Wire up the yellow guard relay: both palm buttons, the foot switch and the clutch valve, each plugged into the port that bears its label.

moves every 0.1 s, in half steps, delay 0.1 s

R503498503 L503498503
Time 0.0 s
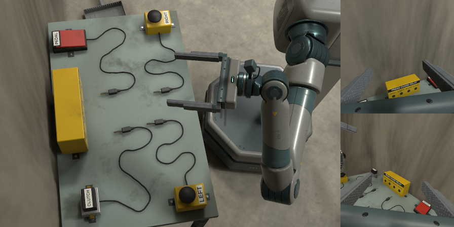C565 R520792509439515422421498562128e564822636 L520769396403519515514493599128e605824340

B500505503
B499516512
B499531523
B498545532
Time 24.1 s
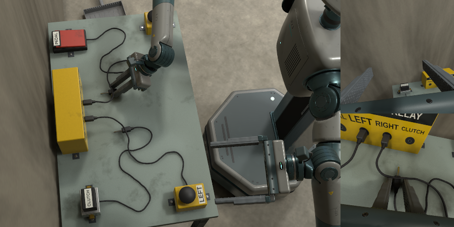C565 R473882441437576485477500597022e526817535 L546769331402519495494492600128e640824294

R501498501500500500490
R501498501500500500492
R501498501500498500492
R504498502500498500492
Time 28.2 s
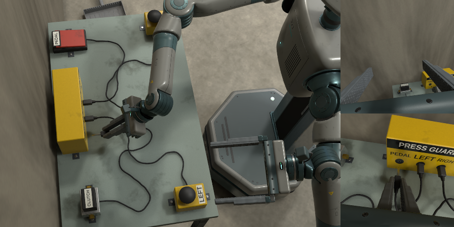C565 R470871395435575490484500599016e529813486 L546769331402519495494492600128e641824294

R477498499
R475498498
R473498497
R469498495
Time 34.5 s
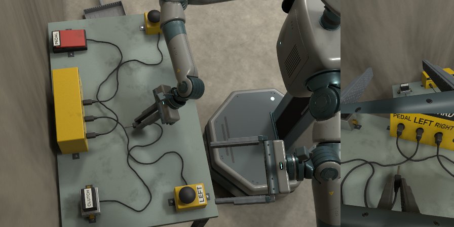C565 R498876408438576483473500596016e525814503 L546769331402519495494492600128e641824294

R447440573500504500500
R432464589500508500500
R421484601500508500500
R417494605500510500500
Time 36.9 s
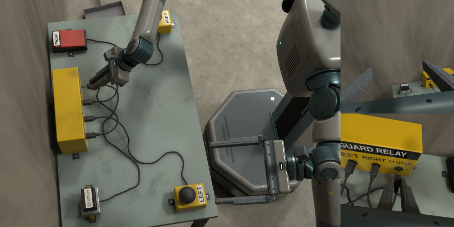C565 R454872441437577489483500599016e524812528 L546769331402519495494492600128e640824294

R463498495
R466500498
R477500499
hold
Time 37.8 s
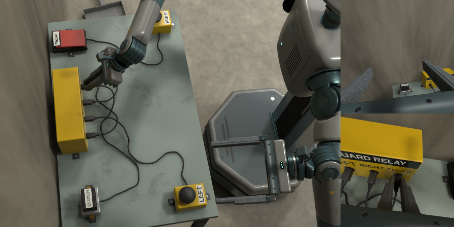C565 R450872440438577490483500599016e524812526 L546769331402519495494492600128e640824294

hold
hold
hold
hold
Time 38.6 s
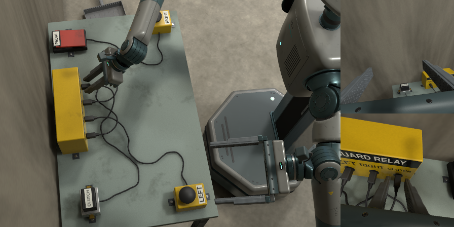C565 R450872440437577489483500599036e524812527 L546769331402519495494492600128e640824294

R534456508
R550436512499500501506
R567420516
R578414516500500500507e505442530
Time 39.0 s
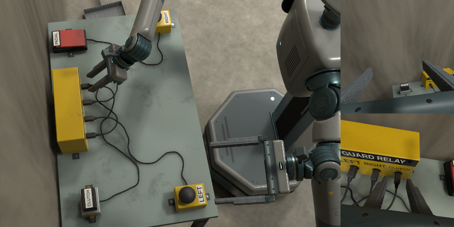C565 R455866441437576489483500599046e525808530 L545769331402519495494492600128e640824294

R587412517
R591414518500500497505
R591418518
R582426518
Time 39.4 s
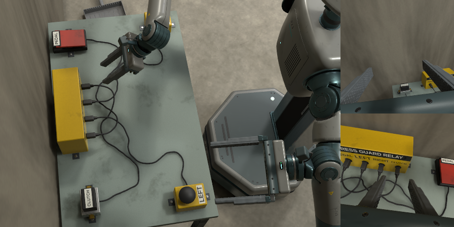C565 R469851444436576488483500598058e526798536 L546769331402519495494492600128e640824294

R564442515
R543460510
R524478506
R511490504500500500503
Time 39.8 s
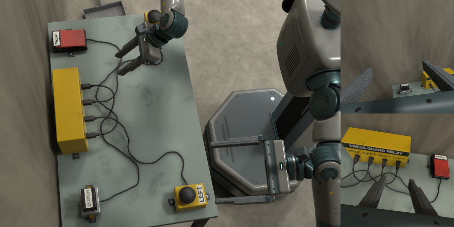C565 R481840446437576488483501598058e527791539 L546769331402519495494492600128e640824294

hold
hold
hold
hold
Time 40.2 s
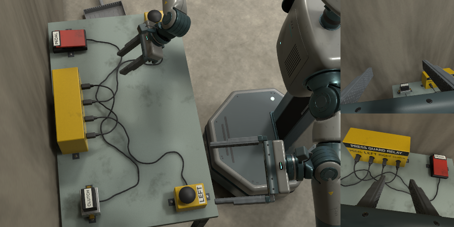C565 R482839446437576488483501598061e527791539 L545769331402519495494492600128e640824294

hold
hold
hold
hold
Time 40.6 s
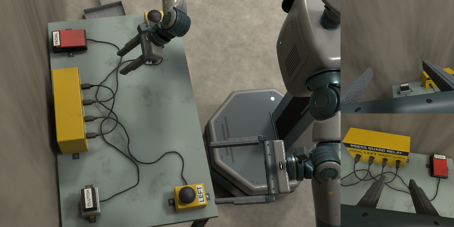C565 R482839446437577488483500598061e527791539 L546769331402519495494492600128e640824294

hold
hold
hold
hold
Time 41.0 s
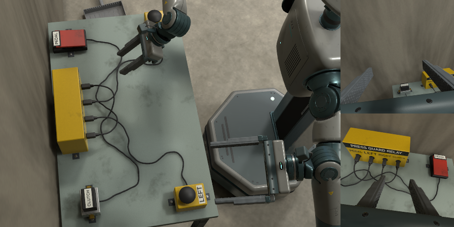C565 R482839446437577488483500598061e527791539 L546769331402519495494492600128e640824294

done
